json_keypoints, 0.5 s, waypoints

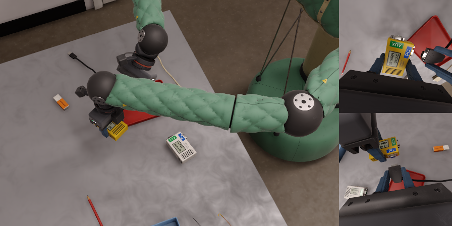R 920 15 969, 64 24 -73, 34 -94 -1, 32. L 992 76 962, 0 0 -100, -94 -34 0, 54. Camera 1178 743 2213, -25 -43 -87, -86 50 0
{"right": {"points": [843.5, -13.1, 1056.8, 911.7, 39.5, 969.3, 929.2, -9.2, 968.9]}, "left": {"points": [992.2, 75.2, 1081.9, 957.2, 62.8, 961.9, 1026.8, 88.3, 961.9]}}

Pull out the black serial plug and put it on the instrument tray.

{"right": {"points": [829.0, -18.1, 1056.4, 902.6, 19.5, 968.8, 909.4, 0.3, 968.7]}, "left": {"points": [992.1, 74.8, 1082.6, 961.7, 64.2, 962.6, 1022.2, 86.3, 962.6]}}
